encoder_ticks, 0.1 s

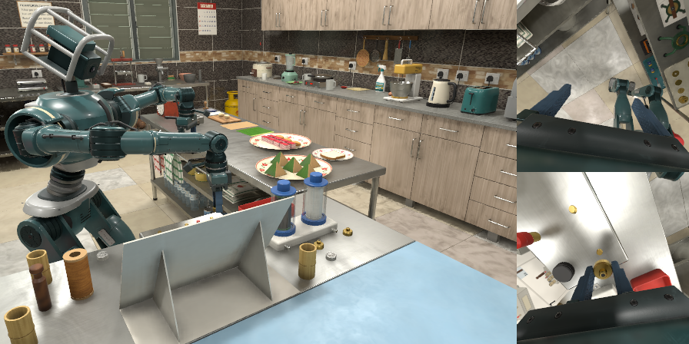R joints 97 20 -104 69 -81 81 -160, 566 -115 134, 1 -1 -100, -46 89 -2, 32. L joints 128 86 -117 133 -81 96 -134, 303 331 199, 0 0 -100, -2 -100 0, 110. Torso joints 359. Base. Camera 898 -1161 648, -18 92 -34, 98 19 0
3149,2275,861,2829,1130,2972,224,32,3501,3027,722,3567,1132,3142,528,110,359,0,0,2048

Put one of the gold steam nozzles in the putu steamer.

3149,2283,860,2842,1129,2970,231,19,3501,3027,722,3567,1132,3143,528,110,359,0,0,2048
